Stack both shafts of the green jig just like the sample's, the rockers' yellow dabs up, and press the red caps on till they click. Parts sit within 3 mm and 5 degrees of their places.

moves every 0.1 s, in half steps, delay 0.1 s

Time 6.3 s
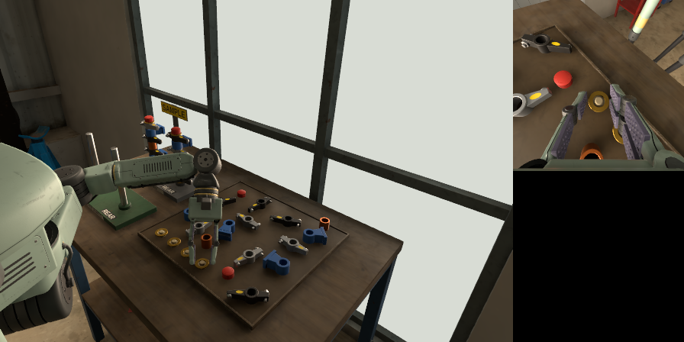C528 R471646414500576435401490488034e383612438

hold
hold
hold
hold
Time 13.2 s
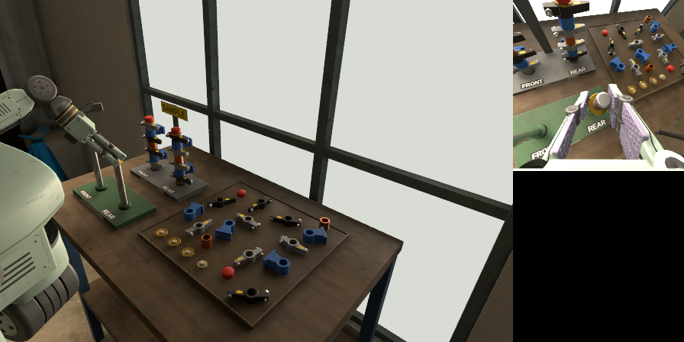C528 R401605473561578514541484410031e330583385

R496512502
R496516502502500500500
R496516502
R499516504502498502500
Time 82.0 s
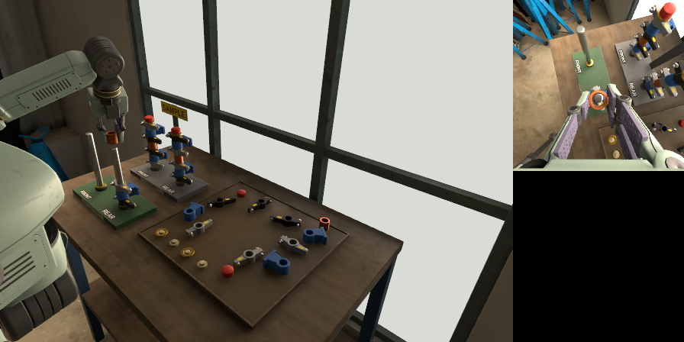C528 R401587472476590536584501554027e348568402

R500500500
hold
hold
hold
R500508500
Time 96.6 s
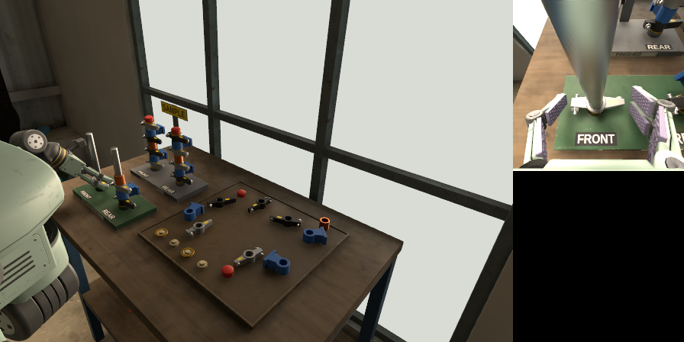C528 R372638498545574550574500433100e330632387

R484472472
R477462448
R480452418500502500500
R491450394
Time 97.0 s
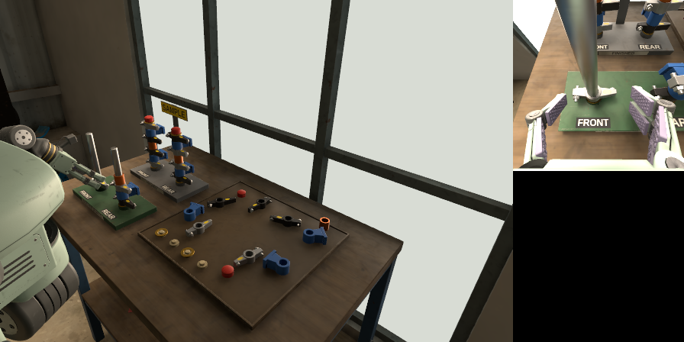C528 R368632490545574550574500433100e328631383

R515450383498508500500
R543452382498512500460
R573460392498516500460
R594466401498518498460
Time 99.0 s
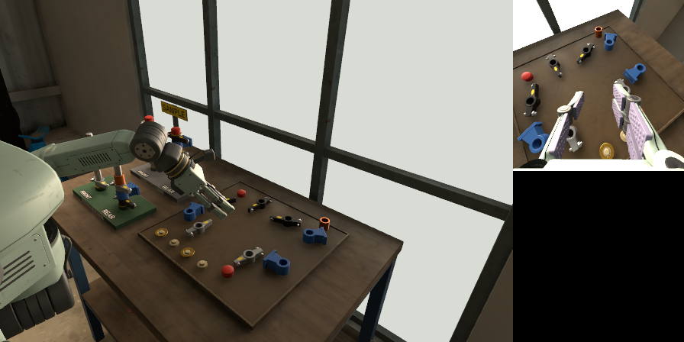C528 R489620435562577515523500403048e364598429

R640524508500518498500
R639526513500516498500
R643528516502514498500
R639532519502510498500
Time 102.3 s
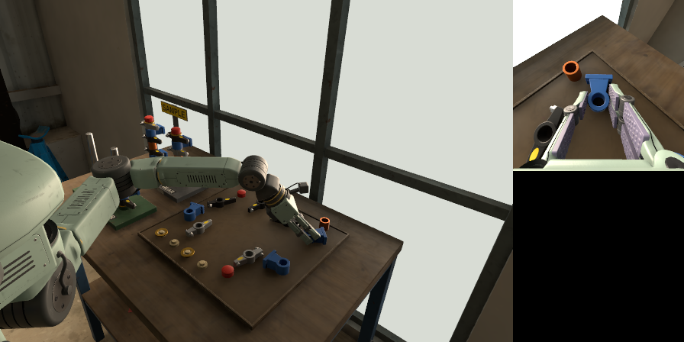C528 R541644441564577505508500400034e412606442

R496482502
R487462508
R471446514
R444434523
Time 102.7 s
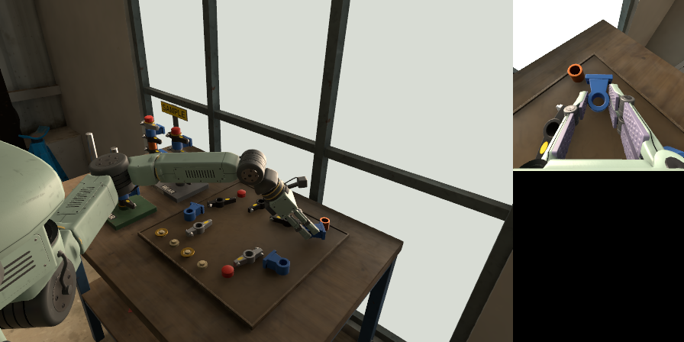C528 R538637443564577506509500400034e409602442

R421430532e429484493
R402434541500496500500e414490489
R389438544500492500500
R385442547500486500500
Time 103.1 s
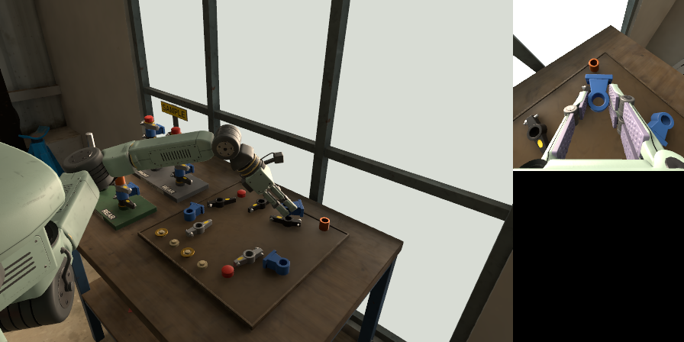C528 R521625450564576507511500401034e397600441

R383450545498480500500
R381452545498476500500
R379454546500474500500
R379456544500476502500
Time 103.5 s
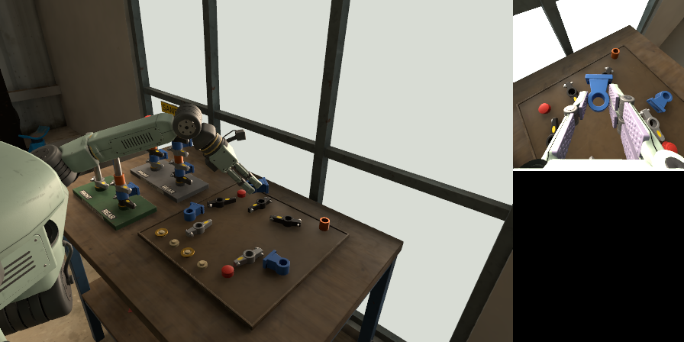C528 R493613460562576518528500404034e371596432

R377458544498476502500
R377460544500474500500
R373462544500474500500
R375464544500474500500
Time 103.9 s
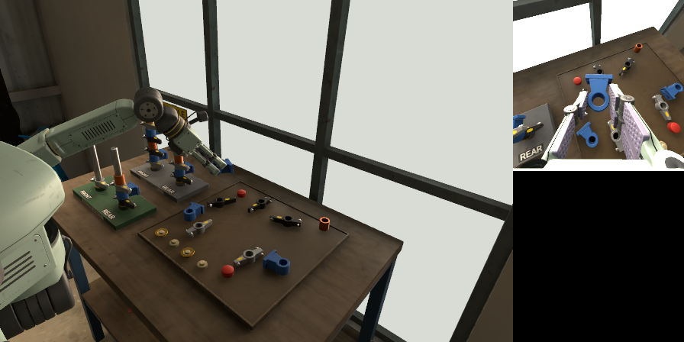C528 R467604470558576529544500410034e355594421

R375464544498474500500
R372466542500474500500
R372466540500476500500
R372468540500476502500
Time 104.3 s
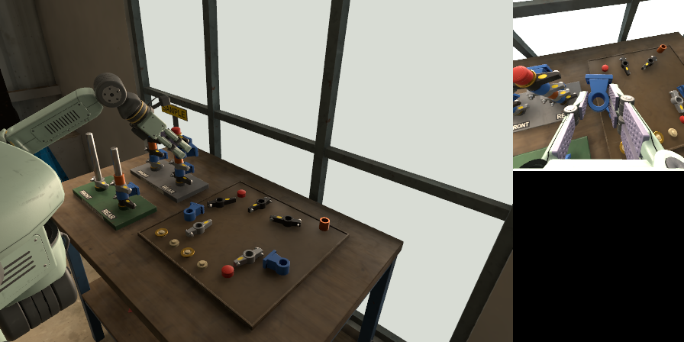C528 R440597479552576539560500420034e343593410

R372470540500476502500e466498456
R370470539500476500500e471504461
R370472537500480500500e475502465
R370474537500486500500
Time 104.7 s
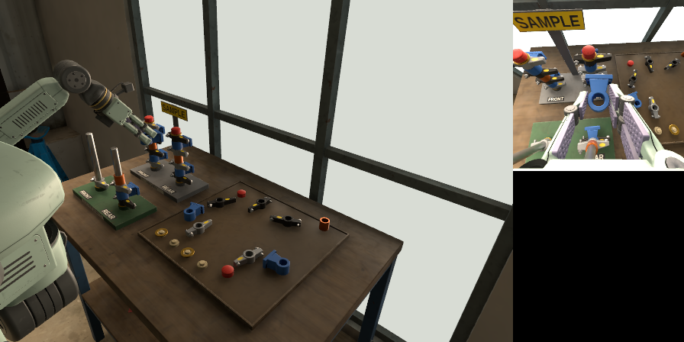C528 R413590487545576546572500431034e336594402

R372476536
R371480534
R373484530
R386490526
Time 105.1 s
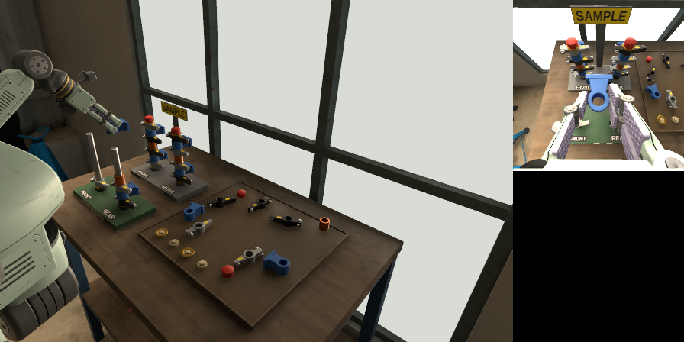C528 R385586495544576547574499432034e334594398

R408498522500498502500
R444504517
R467506512
hold
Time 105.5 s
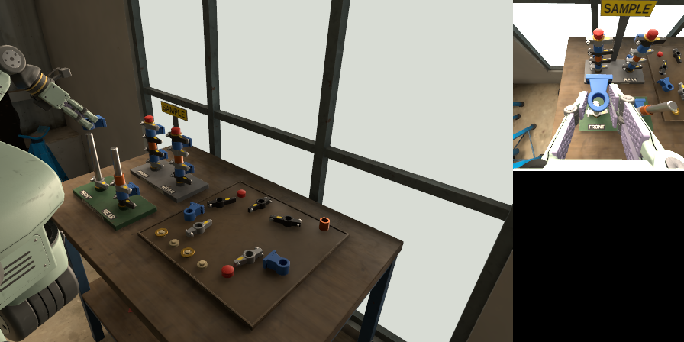C528 R371586498543577547574499433034e334593398

hold
R500500500
hold
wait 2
R500506500502498500500
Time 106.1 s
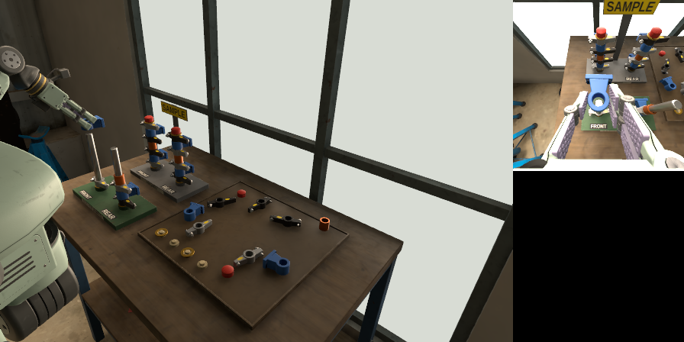C528 R370586498543577547574500433034e334593398

R500516498502496500500
R500524498
R500526498
R500534500
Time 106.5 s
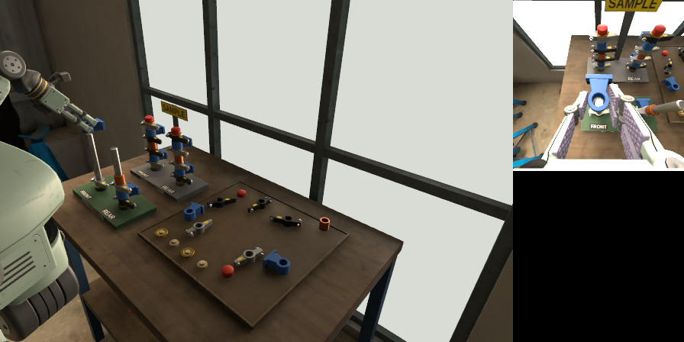C528 R370589498542576549575500434034e333596396

R500542500
R500556502
R500568500
R500578502
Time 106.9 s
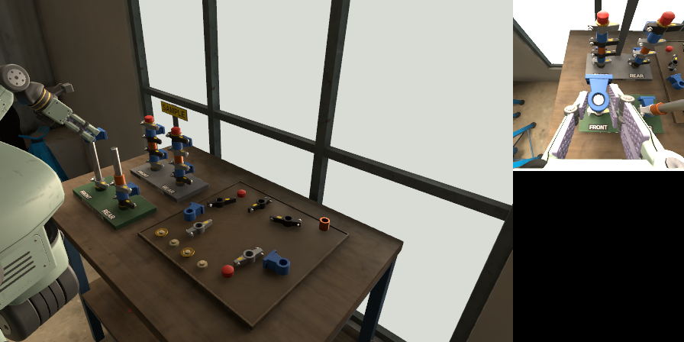C528 R371600498542576549576500434034e330604393

R500580502
R500584500
R500580500
R500576502
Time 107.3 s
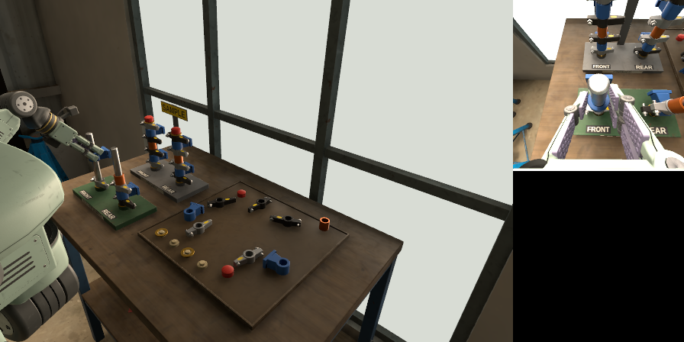C528 R371616498542576549576500434034e329613391

R500568502
R500554502
R500532500
R500514500
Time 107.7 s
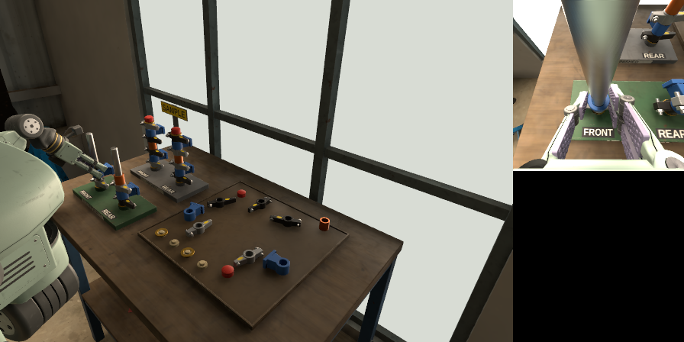C528 R371630498542576549575500434034e328622388

R500504502500500500514
R500500502500500500513
hold
hold
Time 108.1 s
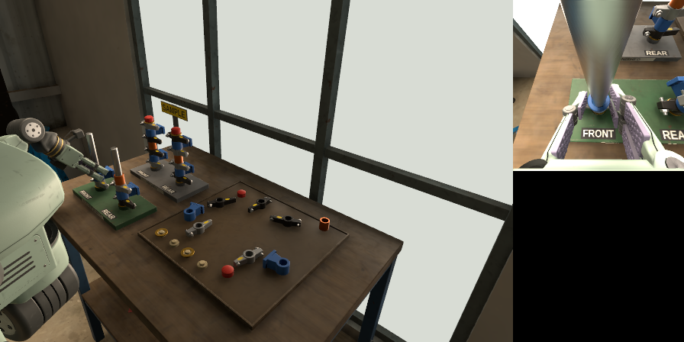C528 R371632498542576549575500434044e328623388

hold
hold
R499494496
R497484488
R492472471
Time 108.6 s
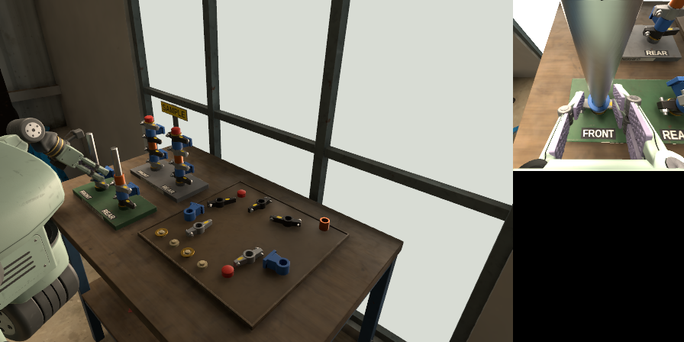C528 R371631498542576549575500434047e328622387

R489464447
R495462416
R507460392
R531464379498506500500
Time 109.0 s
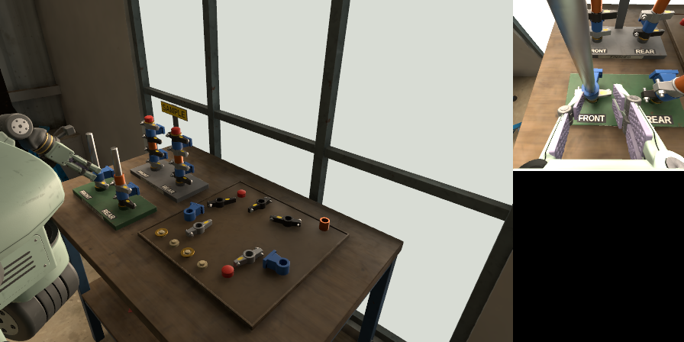C528 R369624484542576549576501435047e324621375

R555472380496512501496
R581482391494520503500
R601488405494526503500
R617494421494530503500
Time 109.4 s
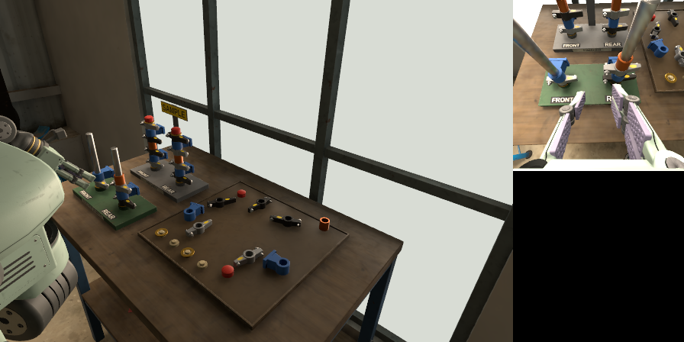C528 R382618460545578544569501428043e322621366

R623498438495532505500
R633502451493534505500
R638504460495532505500
R639508470495532505500
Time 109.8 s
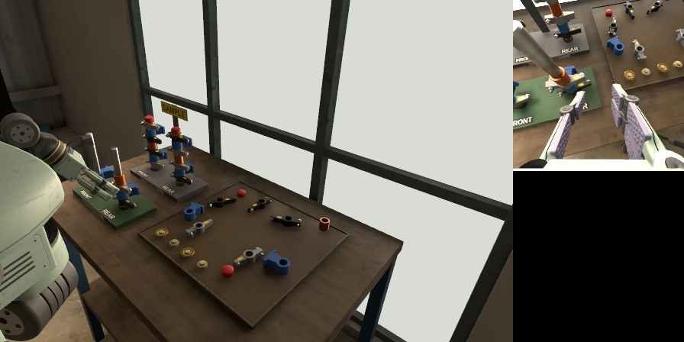C528 R408618447550581531552501414043e324615377

R639510480497532504500
R642512488497532504500
R638512495497530504500
R639512501499530504500
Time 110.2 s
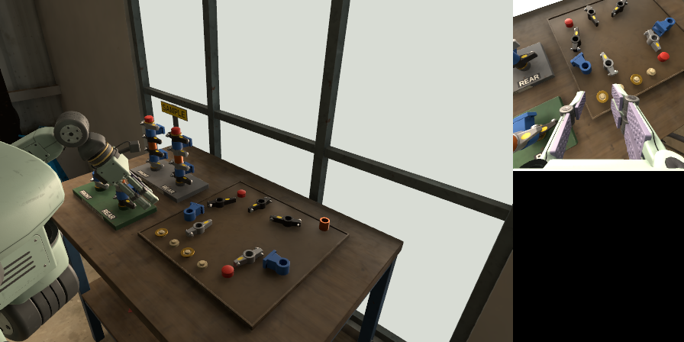C528 R437620443551584517531500405043e334606401

R640514506499532504500
R638516511499530506500
R641518514501530506500
R638518521501530504500
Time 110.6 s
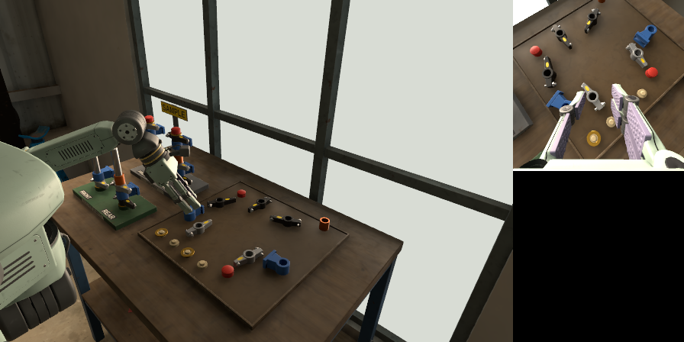C528 R467623444549587504509499400043e357599424

R636518525501530504500
R635520529503530506500
R633520532502526504500
R636520537502522504500
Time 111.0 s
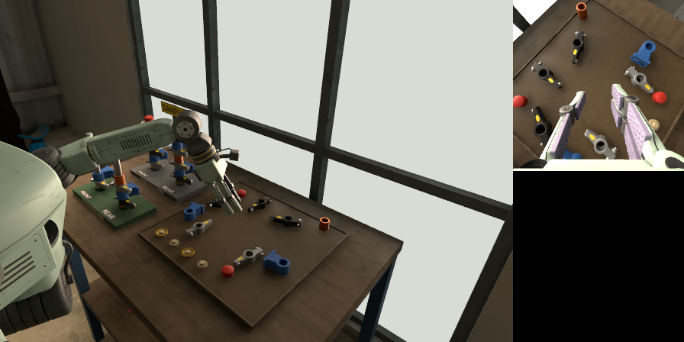C528 R495627449545589493487499401043e386597438

R628522542502514502500
R616520540504508499500
R595518536
R564512524
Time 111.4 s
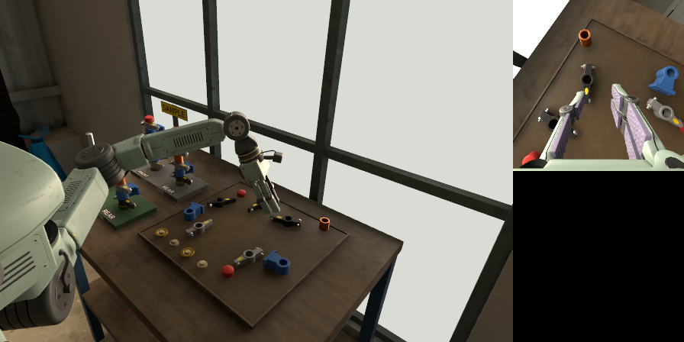C528 R521632457542590489477499403043e412597442

R534506514
R515504508
hold
hold
